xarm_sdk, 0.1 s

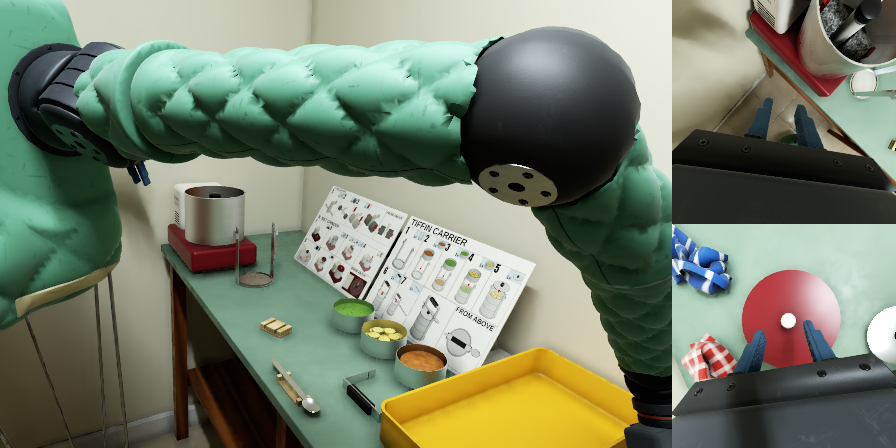R 364 -993 940, -26 -37 -89, -82 57 0, 53. L 588 418 1135, 40 4 -91, 9 -100 0, 32. Base. Camera -311 -849 1442, 82 51 -27, 54 -84 7
right.set_servo_cartesian([363.9, -992.6, 940.2, 179.8, -27.1, -124.9])
right.set_gripper_position(410)
left.set_servo_cartesian([588.3, 418.1, 1135.1, -179.9, -24.0, 5.1])
left.set_gripper_position(247)
base.move(0.0, 0.0, 0.0)

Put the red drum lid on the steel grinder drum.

right.set_servo_cartesian([353.9, -996.6, 905.2, 179.7, -27.1, -124.8])
left.set_servo_cartesian([588.1, 418.4, 1135.0, -180.0, -24.0, 5.1])
base.move(0.1, 0.0, 0.0)
